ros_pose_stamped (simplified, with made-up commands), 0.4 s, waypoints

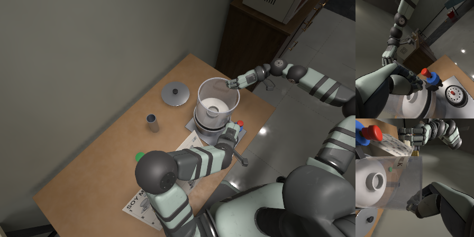R 548 -184 323, 53 44 -72, -34 89 29, 0, tips 12 31 104, 17 39 104, 5 44 104, -10 50 102. L 350 -104 281, 15 -25 -96, -66 69 -28, 0, tips 12 -36 105, 20 -43 106, 5 -44 105, -8 -34 55. Base. Camera 183 192 1030, 39 -12 -91, -36 -93 -3
right_pose: {position: {x: 0.5483, y: -0.1838, z: 0.3233}, orientation: {x: -0.118, y: 0.921, z: 0.200, w: 0.313}}
right_gripper: {position: 0.0000}
right_thumb: {thumb_x: 0.0118, thumb_y: 0.0313, thumb_z: 0.1038}
right_index: {index_x: 0.0173, index_y: 0.0394, index_z: 0.1043}
right_middle: {middle_x: 0.0046, middle_y: 0.0437, middle_z: 0.1044}
right_ring: {ring_x: -0.0105, ring_y: 0.0496, ring_z: 0.1018}
left_pose: {position: {x: 0.3496, y: -0.1039, z: 0.2814}, orientation: {x: -0.365, y: 0.919, z: -0.145, w: 0.025}}
left_gripper: {position: 0.0000}
left_thumb: {thumb_x: 0.0125, thumb_y: -0.0357, thumb_z: 0.1049}
left_index: {index_x: 0.0201, index_y: -0.0427, index_z: 0.1055}
left_middle: {middle_x: 0.0050, middle_y: -0.0439, middle_z: 0.1051}
left_ring: {ring_x: -0.0082, ring_y: -0.0337, ring_z: 0.0551}
base: {forward: 0.0000, left: 0.0000, turn_left: 0.000}

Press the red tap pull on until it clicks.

right_pose: {position: {x: 0.5485, y: -0.1826, z: 0.3230}, orientation: {x: -0.118, y: 0.920, z: 0.207, w: 0.311}}
right_thumb: {thumb_x: 0.0208, thumb_y: 0.0704, thumb_z: 0.0788}
right_index: {index_x: 0.0152, index_y: 0.0164, index_z: 0.0893}
right_middle: {middle_x: 0.0042, middle_y: 0.0355, middle_z: 0.0998}
right_ring: {ring_x: -0.0093, ring_y: 0.0430, ring_z: 0.0993}
left_pose: {position: {x: 0.3763, y: -0.1504, z: 0.2830}, orientation: {x: -0.319, y: 0.934, z: -0.150, w: 0.055}}
left_gripper: {position: 0.0002}
left_thumb: {thumb_x: 0.0130, thumb_y: -0.0410, thumb_z: 0.1031}
left_index: {index_x: 0.0190, index_y: -0.0399, index_z: 0.1043}
left_middle: {middle_x: 0.0050, middle_y: -0.0423, middle_z: 0.1040}
left_ring: {ring_x: -0.0082, ring_y: -0.0337, ring_z: 0.0516}
base: {forward: 0.0003, left: 0.0002, turn_left: 0.000}
